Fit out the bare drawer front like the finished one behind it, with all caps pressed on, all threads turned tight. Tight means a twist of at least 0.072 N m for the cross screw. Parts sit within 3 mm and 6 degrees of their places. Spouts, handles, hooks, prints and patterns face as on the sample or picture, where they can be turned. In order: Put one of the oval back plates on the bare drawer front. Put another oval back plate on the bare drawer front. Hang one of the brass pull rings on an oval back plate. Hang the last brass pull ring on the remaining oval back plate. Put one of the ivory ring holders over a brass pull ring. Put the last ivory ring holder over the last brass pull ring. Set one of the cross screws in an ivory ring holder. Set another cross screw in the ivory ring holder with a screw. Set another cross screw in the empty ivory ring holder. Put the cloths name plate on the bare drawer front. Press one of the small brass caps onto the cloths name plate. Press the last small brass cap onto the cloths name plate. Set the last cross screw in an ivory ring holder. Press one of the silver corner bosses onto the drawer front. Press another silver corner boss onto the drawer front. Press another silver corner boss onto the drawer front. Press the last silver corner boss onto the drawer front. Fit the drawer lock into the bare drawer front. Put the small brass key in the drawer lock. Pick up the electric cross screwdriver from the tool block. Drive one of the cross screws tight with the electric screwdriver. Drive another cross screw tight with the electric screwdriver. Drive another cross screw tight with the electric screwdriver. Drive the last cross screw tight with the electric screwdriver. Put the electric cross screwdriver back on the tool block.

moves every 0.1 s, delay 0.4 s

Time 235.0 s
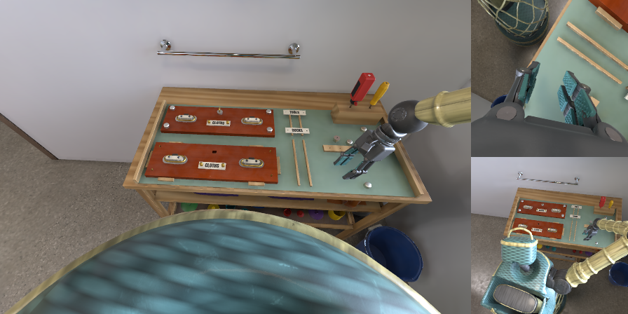C555 R598649341473596491477503597046e648501280

R513516497501500494500
R505513499
R501508500
R500505499
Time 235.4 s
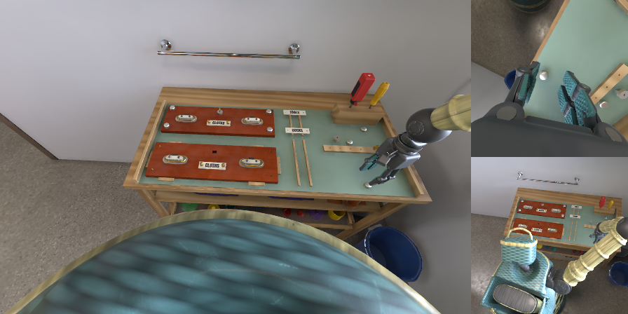C555 R618651337498600499480500598046e632486285

hold
hold
hold
hold
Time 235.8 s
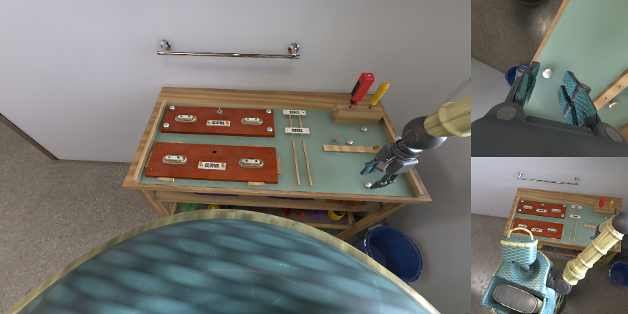C555 R620656336501600499479501598046e625486292

R499507499500500500488
R500514498
R500518499
R500517499
R500513499
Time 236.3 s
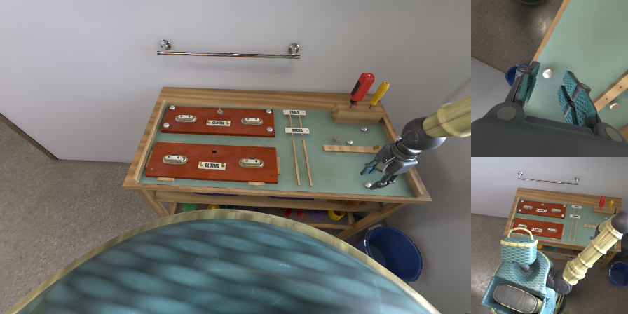C555 R620656336501600499479501598046e625487293

R500507500
R500503500
hold
hold
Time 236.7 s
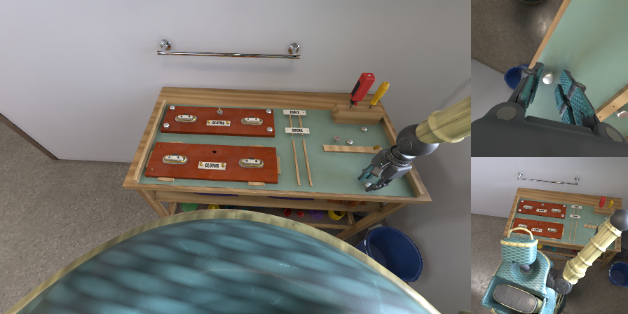C555 R620664335501600499479501598034e624492300

R499499500500500499466
hold
R499499500500500500500
R500500500
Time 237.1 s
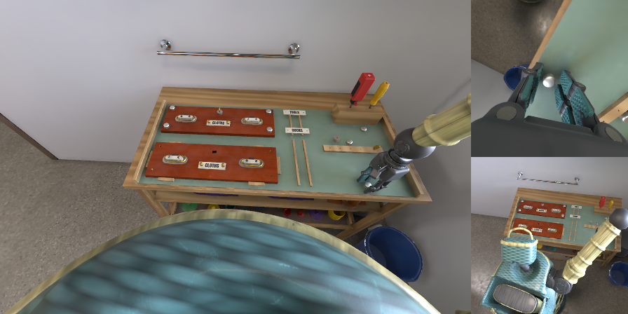C555 R621665335501600499479501598034e623493301

hold
hold
hold
R499492500
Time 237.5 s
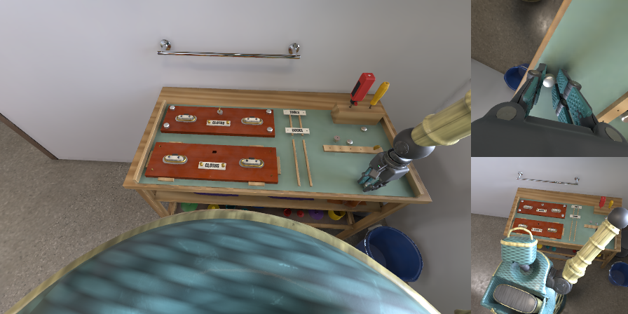C555 R621665335502600499480501598022e623492302

R500482500
R500467500
R499456500
R499450500
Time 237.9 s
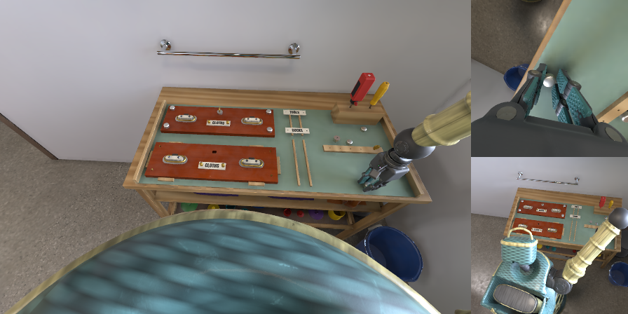C555 R621665335501600499480501598022e623492300

R499453500
R500465500
R500478500
R499490500
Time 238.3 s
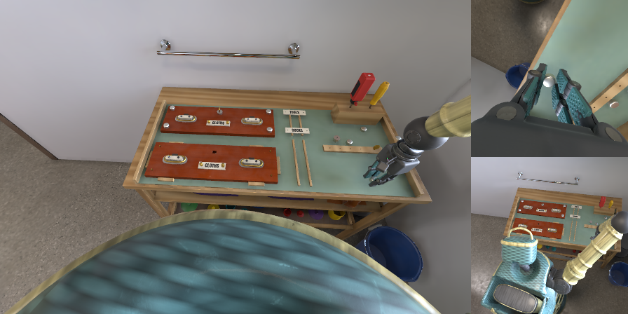C555 R620652336501600500479500598022e625484289

R499497500
hold
hold
hold
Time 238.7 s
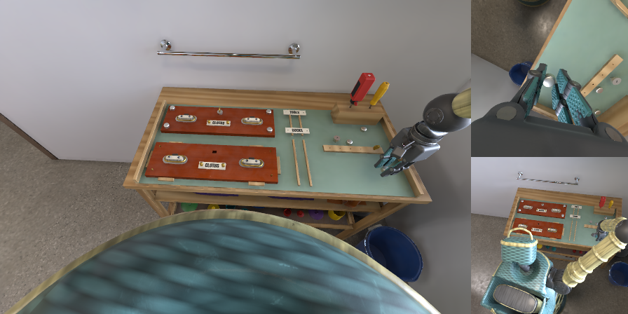C555 R621636336501600500480500598022e627476274

R499499503
R497499507
R494499511500499500500e502503505
R492499515e504505506
R490498520500498500500e503507508
R487498524e502508511
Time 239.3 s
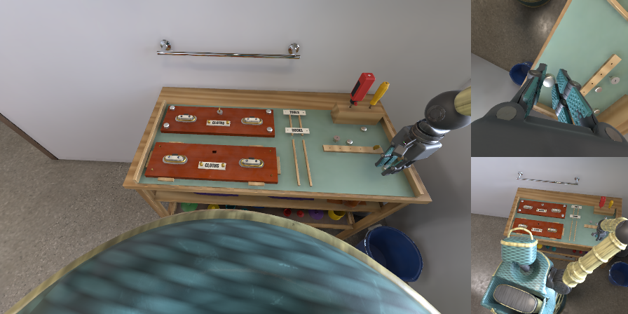C555 R620635336501600500480501598022e627475274

R482498528501498500500e501509514
R478499530501497500500e500511518
R474500533501497500500e498512521
R470500535500497501500e497514524
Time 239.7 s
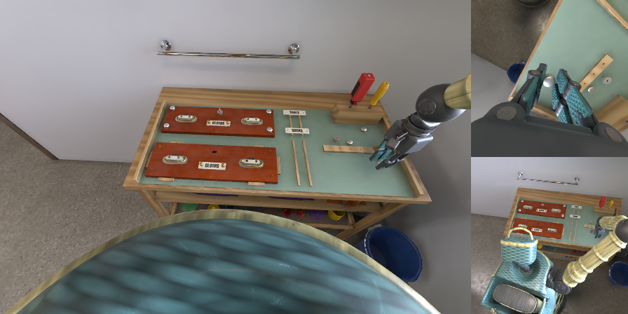C555 R616635344501600499477501597022e627479278

R465501536500497501500e494515526
R460502536e492516528
R455503536501498500500e489517531
R449504536501497500500e486518533
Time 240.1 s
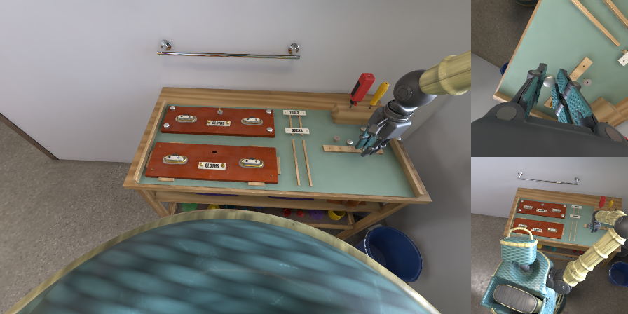C555 R608635355502600500474501597022e627482285

R443505535501497500500e482520535
R436506533500497501500e478522537
R430507531500497501500e474524539
R423508528e470526540
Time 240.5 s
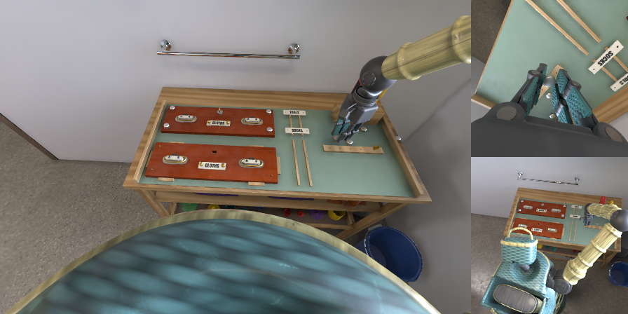C555 R591636371502600499470501596022e623489298

R416509525501498501500e466528539
R411508520e462530538
R410507514e460531536
R412506509e459529532
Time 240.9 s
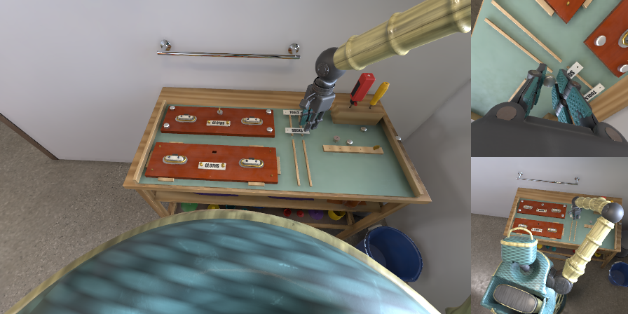C555 R564638386502600499466502594022e613499315

R413505504e458530529
R416502500e458529525
R419500496501501500500e458528522
R423499492501502500500e459527519
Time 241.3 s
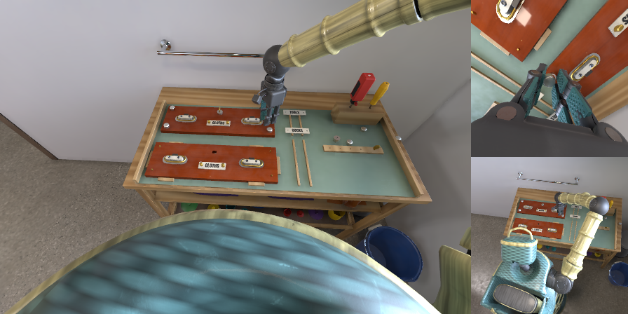C555 R527641395502600499464501593022e597511331

R427498490500503501500e460525515
R431496488500503501500e461523512
R436494487500503501500e463522510
R441493486501503501500e465521508
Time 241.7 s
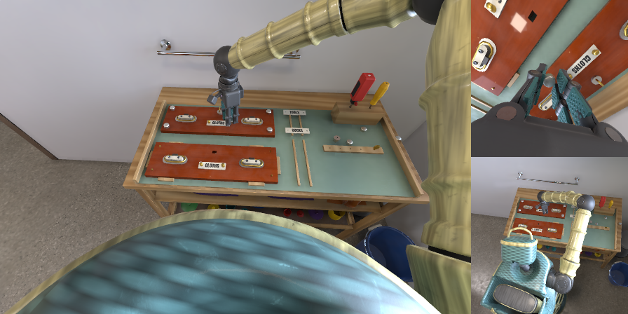C555 R490642396502600499465501594022e578524343

R447492486501503500500e467520506
R452492485500503500500e468517504
R456491487500503501500e471516503
R461492487500503501500e474515502
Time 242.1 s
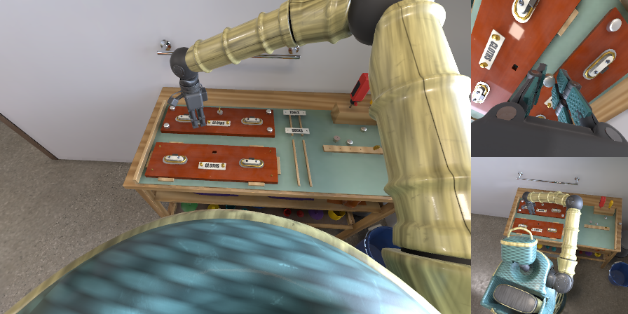C555 R460641391501600499469501595022e560534348

R467492488500503500500e477510500
R472493489500503500500e480510500
R476493491500503500500e484507499
R482494493e487505499
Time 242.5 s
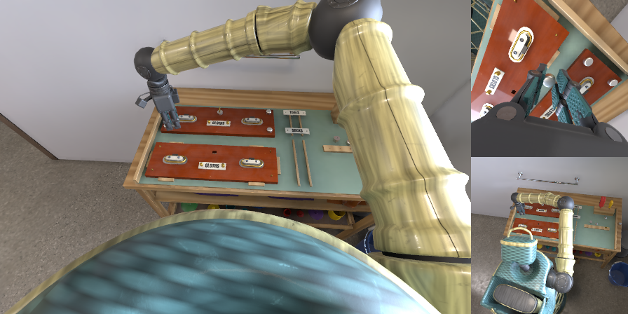C555 R438637385501600499474501596022e547542351

R486496494500501501500e491506500
R491497496e495504500
R496498498500501500500e497502500
hold
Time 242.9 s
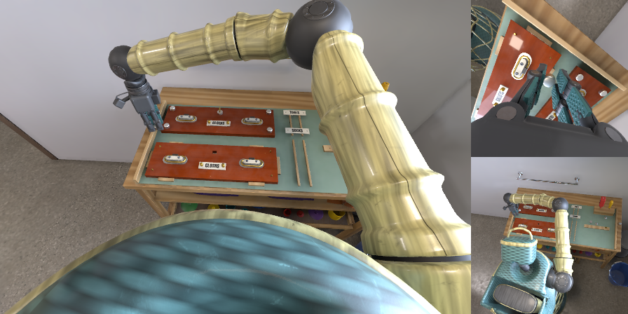C555 R426634381501600499478501598022e537546351

hold
hold
hold
hold
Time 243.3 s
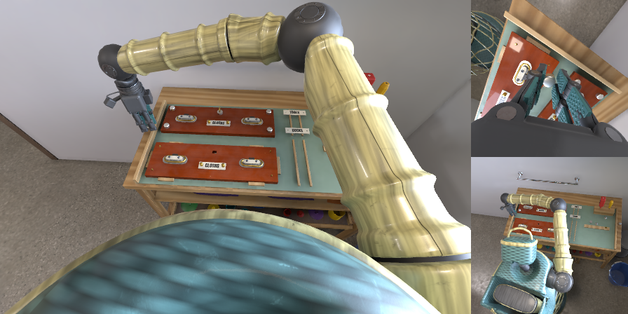C555 R421633379501600499480501598022e534548350

R500500500
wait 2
R500507499
R500516499
R500529500e497515502
R501538500e496522503
R500538499e497521502
R500532500e497517501
